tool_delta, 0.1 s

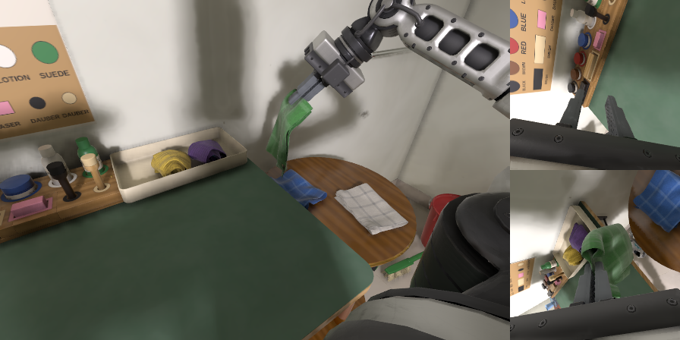R 86 175 505, -63 75 21, 77 64 0, 3. L -364 161 123, -49 64 59, 41 77 -49, 34. Base. Head -45 35. Camera 1138, 0 57 82, 100 0 0

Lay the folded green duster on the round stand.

R522511498497508509501 L500500500500500500500 B500500500
